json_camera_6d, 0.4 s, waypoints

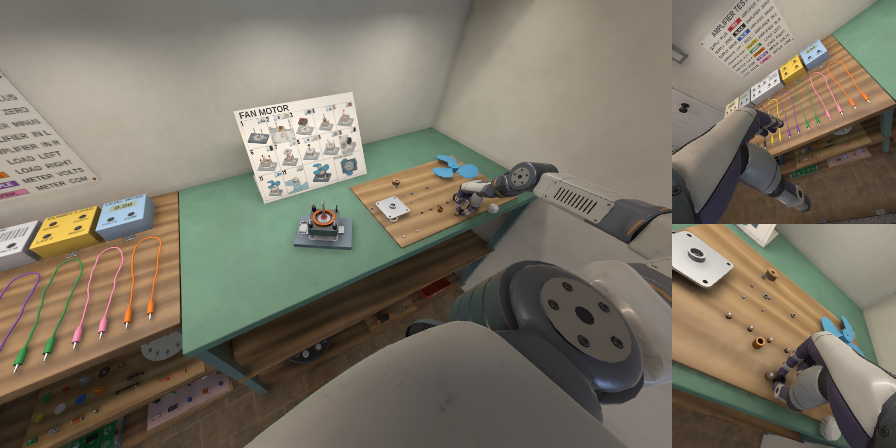R 413 -45 739, 0 68 73, -35 -68 64, 0, tips 15 36 124, 16 58 125, 6 44 67, -9 40 59, -21 40 54. L -518 193 133, 0 69 73, 59 59 -55, 96, tips 15 12 123, 21 -106 124, 4 -106 125, -13 -107 122, -28 -104 102. Base. Camera 533, 0 -69 -73
{"right": {"position": [0.413, -0.045, 0.739], "rotation": [-0.936, 0.255, -0.243, -0.352, -0.684, 0.639], "gripper": 0.000, "thumb": [0.015, 0.036, 0.124], "index": [0.016, 0.058, 0.125], "middle": [0.006, 0.044, 0.067], "ring": [-0.009, 0.040, 0.059], "little": [-0.021, 0.040, 0.054]}, "left": {"position": [-0.518, 0.193, 0.133], "rotation": [0.807, -0.430, 0.404, 0.590, 0.587, -0.554], "gripper": 0.096, "thumb": [0.015, 0.012, 0.123], "index": [0.021, -0.106, 0.124], "middle": [0.004, -0.106, 0.125], "ring": [-0.013, -0.107, 0.122], "little": [-0.028, -0.104, 0.102]}, "base": [0.000, 0.000, 0.000]}

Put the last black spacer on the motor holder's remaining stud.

{"right": {"position": [0.409, -0.061, 0.721], "rotation": [-0.936, 0.255, -0.242, -0.352, -0.684, 0.639], "gripper": 0.000, "thumb": [0.016, 0.046, 0.120], "index": [0.018, 0.048, 0.122], "middle": [0.006, 0.044, 0.064], "ring": [-0.010, 0.041, 0.058], "little": [-0.021, 0.041, 0.052]}, "left": {"position": [-0.518, 0.193, 0.133], "rotation": [0.807, -0.430, 0.404, 0.590, 0.587, -0.554], "gripper": 0.096, "thumb": [0.015, 0.012, 0.123], "index": [0.021, -0.106, 0.124], "middle": [0.004, -0.106, 0.125], "ring": [-0.013, -0.107, 0.122], "little": [-0.028, -0.104, 0.102]}, "base": [0.000, 0.000, 0.000]}
